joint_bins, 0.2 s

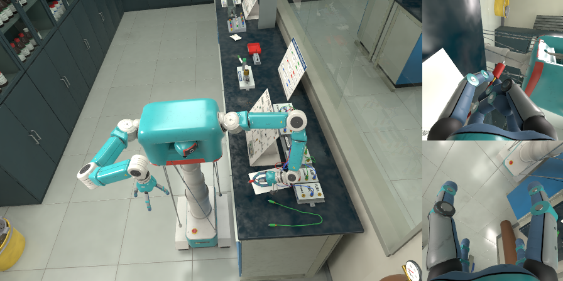R joints 86 40 -46 103 99 -115 -7, 401 -120 1176, 0 0 -100, 0 100 0, 126, tips 0 -73 123, 72 0 123, 0 72 123, -72 0 123. L joints 65 98 -120 105 -12 66 -95, 211 381 936, -22 -87 -44, 67 -46 58, 0, tips 0 -18 96, 7 0 123, 0 17 68, -8 0 123. Torso joints 501. Base. Camera 1050 222 2226, -67 -5 -74, 3 100 -8

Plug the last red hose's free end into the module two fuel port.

128 128 128 128 128 128 128 255 128 128 128 128 128 128 128 128 128 128 128 128 126 133 127 116 145 149 155 0 128 128 128 128 128 128 128 128 128 128 128 128 128 128 128 128
